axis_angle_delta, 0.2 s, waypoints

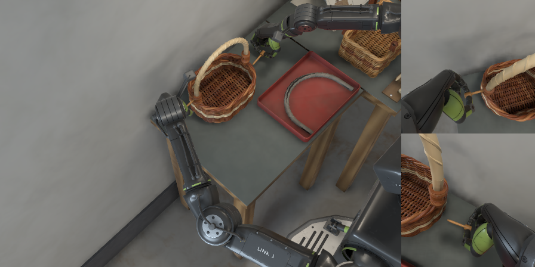R 585 -343 785, -2 26 -97, 99 -15 -6, 2, tips 18 34 106, 19 57 108, 6 45 62, -10 42 56, -22 42 51. L 647 -9 854, -26 -43 -86, -96 9 25, 2, tips 18 -34 106, 19 -56 108, 6 -45 62, -10 -43 56, -22 -42 51. Camera 144 537 2088, 30 -36 -88, -82 -57 -5

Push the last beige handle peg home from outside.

right position: -0.3 0.6 4.7; rotation: 0.43 0.86 -0.26 9.1; gripper: 0.1; thumb: 0.0 0.3 -0.2; index: 0.1 -0.4 -0.2; middle: 0.0 0.0 0.0; ring: 0.0 0.0 0.0; little: 0.0 0.0 0.1
left position: 0.0 0.0 0.1; rotation: 0.85 0.31 -0.43 0.1; gripper: 0.0; thumb: 0.1 -0.5 -0.2; index: 0.1 0.3 -0.2; middle: 0.0 0.0 0.0; ring: 0.0 0.1 0.0; little: 0.1 0.1 0.1
